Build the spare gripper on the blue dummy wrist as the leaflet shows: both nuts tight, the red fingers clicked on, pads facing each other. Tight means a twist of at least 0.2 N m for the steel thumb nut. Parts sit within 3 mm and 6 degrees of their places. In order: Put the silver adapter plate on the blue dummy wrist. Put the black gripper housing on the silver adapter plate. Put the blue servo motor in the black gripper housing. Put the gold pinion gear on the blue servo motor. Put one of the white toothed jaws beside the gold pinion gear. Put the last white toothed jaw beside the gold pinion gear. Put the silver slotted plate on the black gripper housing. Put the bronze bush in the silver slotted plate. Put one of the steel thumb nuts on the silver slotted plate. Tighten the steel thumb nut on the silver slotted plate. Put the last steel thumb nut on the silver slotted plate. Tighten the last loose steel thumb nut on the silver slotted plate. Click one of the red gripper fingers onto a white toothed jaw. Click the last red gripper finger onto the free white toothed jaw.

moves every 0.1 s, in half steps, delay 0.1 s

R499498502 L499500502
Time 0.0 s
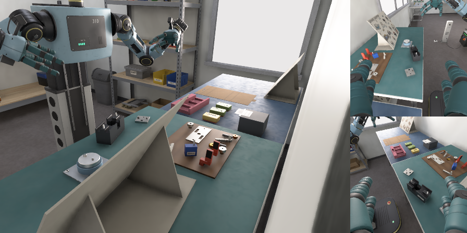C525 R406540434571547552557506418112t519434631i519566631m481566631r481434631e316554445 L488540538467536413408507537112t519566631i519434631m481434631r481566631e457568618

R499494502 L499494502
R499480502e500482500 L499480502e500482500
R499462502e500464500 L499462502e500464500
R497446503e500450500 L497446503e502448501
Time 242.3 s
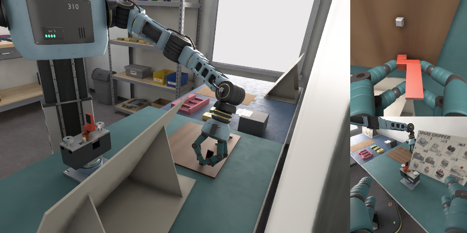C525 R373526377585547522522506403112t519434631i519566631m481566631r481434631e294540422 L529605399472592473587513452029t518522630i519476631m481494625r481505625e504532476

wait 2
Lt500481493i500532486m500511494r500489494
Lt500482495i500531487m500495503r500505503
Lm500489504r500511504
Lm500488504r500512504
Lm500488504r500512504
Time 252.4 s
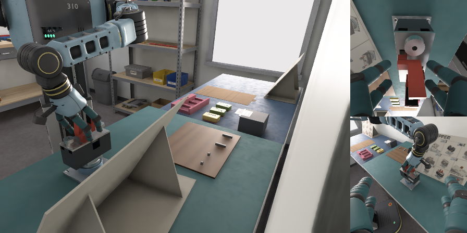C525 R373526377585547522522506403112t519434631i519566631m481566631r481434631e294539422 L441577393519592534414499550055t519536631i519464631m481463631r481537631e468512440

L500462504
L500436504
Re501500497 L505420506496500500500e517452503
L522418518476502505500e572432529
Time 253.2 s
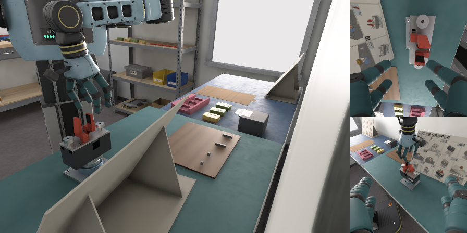C525 R373526377585547522522506403112t519434631i519566631m481566631r481434631e294540421 L450558398514599506414509551055t519536631i519464631m481463631r481537631e488498450

L601492582457502508500e608514652
L587502568469500504500e577512638
L575508557477500503500
L558510545483502502500
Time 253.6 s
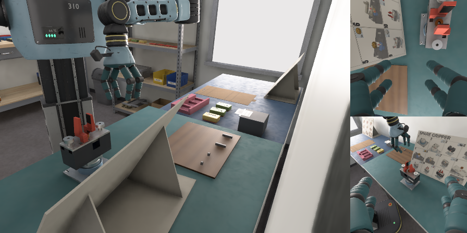C525 R373526377585547522522506403112t519434631i519566631m481566631r481434631e294540422 L467557410509597479414518548055t519536631i519464631m481463631r481537631e510499477

L544514534486502503500
L527512522
hold
hold
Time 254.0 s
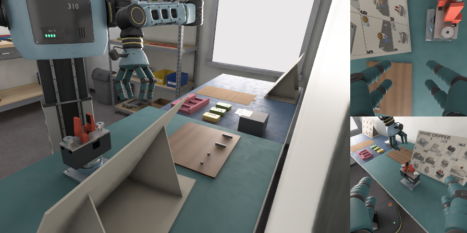C525 R373526377585547522522506403112t519434631i519566631m481566631r481434631e294539422 L474559415508596472415521548055t519536631i519464631m481463631r481537631e515501492

hold
hold
hold
hold
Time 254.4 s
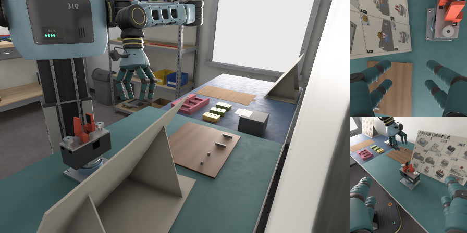C525 R373526377585547522522506403112t519434631i519566631m481566631r481434631e294539422 L474559415508596472415521548055t519536631i519464631m481463631r481537631e515501492

hold
hold
hold
hold
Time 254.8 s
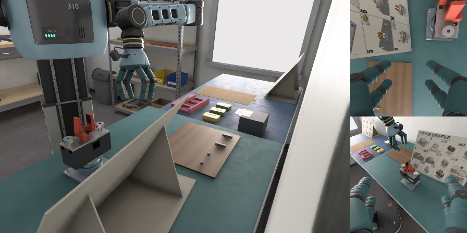C525 R373526377585547522522506403112t519434631i519566631m481566631r481434631e294539422 L474559415508596472415521548055t519536631i519464631m481463631r481537631e515501492

hold
hold
hold
hold
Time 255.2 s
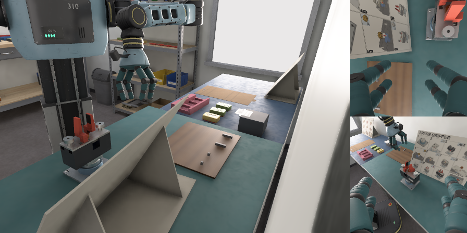C525 R373526377585547522522506403112t519434631i519566631m481566631r481434631e294539422 L474559415508596472415521548055t519536631i519464631m481463631r481537631e515501492

done
